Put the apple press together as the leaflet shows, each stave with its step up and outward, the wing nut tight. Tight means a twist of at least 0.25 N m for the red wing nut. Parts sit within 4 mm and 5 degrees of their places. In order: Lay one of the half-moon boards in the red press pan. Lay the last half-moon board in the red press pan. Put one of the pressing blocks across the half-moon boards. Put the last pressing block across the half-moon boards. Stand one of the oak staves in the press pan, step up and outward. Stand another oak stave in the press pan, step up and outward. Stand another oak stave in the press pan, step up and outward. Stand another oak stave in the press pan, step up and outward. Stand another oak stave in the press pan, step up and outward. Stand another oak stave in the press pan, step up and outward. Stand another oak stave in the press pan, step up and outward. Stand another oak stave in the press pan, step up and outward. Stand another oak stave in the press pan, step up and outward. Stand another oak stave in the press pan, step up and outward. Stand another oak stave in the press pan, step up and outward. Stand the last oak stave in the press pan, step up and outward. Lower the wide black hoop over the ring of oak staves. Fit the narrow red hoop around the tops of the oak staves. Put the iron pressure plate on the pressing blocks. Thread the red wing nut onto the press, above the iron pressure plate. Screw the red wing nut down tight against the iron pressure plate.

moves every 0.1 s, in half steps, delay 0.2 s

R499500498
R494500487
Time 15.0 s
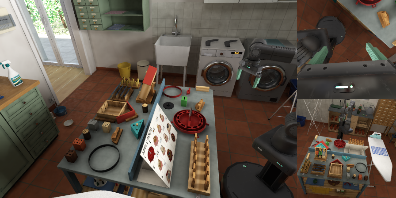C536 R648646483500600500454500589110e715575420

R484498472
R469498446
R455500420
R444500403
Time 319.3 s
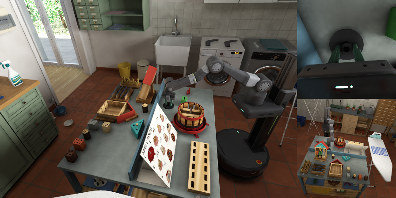C536 R537741555500600500595500469035e617638540

R502394499
R502384499
R503386501
R502390499
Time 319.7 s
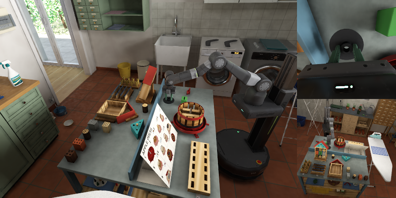C536 R537718555500600500595500469035e622628541

R503390496
R512394483
R523404465
R540438432
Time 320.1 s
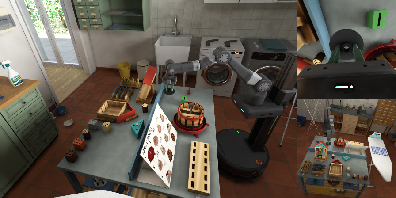C536 R537697554500600500595500469035e628620540

R555472407
R561488395
R561492395
R561496395
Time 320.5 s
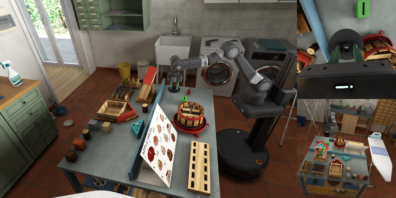C536 R548689535500600500595500469035e638608531

R561496395
R561496395
R560496398
R555504407
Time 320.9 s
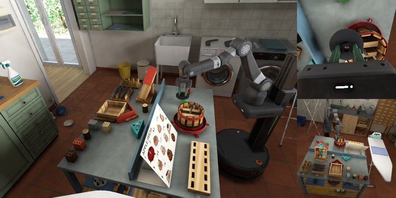C536 R561689511500600500595500469035e649600522

R546512420
R530526452
R514532482
R505520497
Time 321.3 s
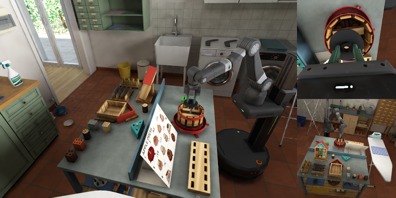C536 R571693494500600500595500469035e654598514

hold
hold
R502496504
hold
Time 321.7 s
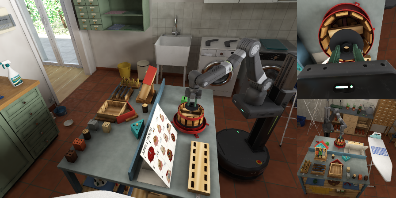C536 R571696493500600500595500469035e653599514

R501496502
R501496502
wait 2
R501500502498500501500
R501506502
R501510502498500501500
